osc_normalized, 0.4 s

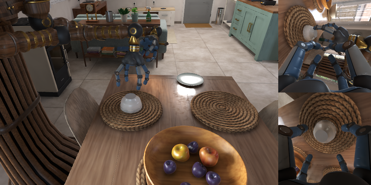R 614 99 950, -7 -25 -97, 86 48 -18, 144, tips 0 -82 179, 82 0 178, 0 82 179, -82 0 179. L 671 294 1033, -26 -92 -30, 61 -40 69, 44, tips 0 32 179, 31 0 179, 0 -31 179, -31 0 179. Camera 746 -826 1484, -8 84 -54, 100 9 -2

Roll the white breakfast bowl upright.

[-0.011, -0.035, -0.140, 0.000, 0.000, 0.000, -0.48, 0.000, 0.000, 0.000, 0.000, 0.000, 0.000, 0.000, 0.000, 0.000, 0.000, 0.000, 0.000, -0.030, -0.018, -0.050, -0.116, 0.051, 0.024, 0.55, 0.000, 0.000, 0.000, 0.000, 0.000, 0.000, 0.000, 0.000, 0.000, 0.000, 0.000, 0.000]
